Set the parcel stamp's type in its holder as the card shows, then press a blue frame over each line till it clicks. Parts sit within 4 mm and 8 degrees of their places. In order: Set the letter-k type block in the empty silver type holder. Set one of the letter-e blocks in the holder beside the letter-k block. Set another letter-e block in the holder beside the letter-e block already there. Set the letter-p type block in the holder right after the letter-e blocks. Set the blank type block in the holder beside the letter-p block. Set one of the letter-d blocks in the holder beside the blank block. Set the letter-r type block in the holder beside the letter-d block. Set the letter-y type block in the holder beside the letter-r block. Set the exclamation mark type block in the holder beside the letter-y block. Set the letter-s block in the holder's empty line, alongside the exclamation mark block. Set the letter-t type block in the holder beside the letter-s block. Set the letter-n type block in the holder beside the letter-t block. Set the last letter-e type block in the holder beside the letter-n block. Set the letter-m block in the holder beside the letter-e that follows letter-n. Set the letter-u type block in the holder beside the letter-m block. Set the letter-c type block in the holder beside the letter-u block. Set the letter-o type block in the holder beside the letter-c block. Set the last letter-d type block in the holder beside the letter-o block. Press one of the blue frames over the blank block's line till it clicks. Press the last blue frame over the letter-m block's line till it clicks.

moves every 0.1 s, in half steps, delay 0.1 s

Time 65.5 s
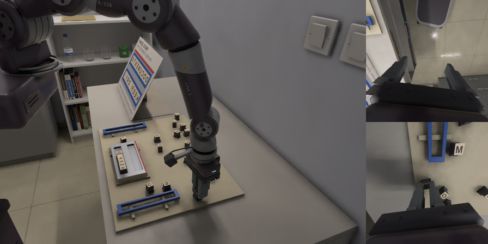C531 R517634378500600500451500587017e487514383 L363591467500600501400500491094e345473436

R498488500
R498476500
R496460501
R491448505
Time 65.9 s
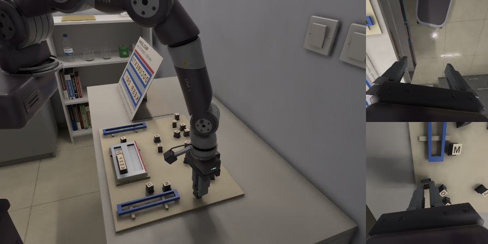C531 R517630378500600500451500587017e487511383 L363591467500600501400500491094e345473436

R476454515500498500500
R456468528500494502500
R431482544500490502500
R412494560502486502500
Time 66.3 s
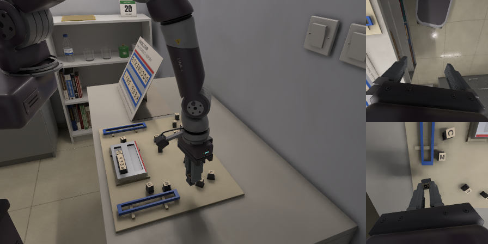C531 R508622384500600499447501585017e483499388 L363590467500600501400500491094e345473436

R401498566502482500500
R395498568500478500500
R393498569500468500500e493488562 Le502500498
R395498570500456502500
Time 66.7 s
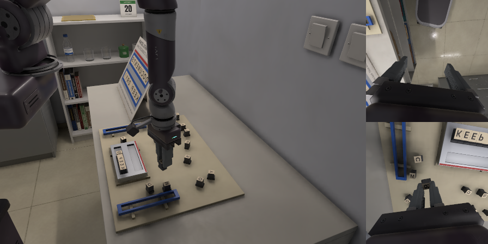C531 R488622397501600500436501576017e481496396 L363591467500600501400500491094e345473436

R397500570502436502500
R395500570502416502500
R397498568502400502500
R404498563502392500500
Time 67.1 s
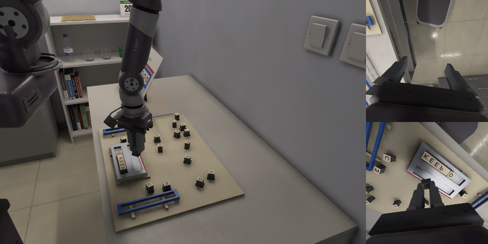C531 R466622413500600499405501532017e477496414 L363591467500600501400500491094e345473436

R424502548504406501500
R444508534504428503500
R469516518502456502500
R487522506502480500500
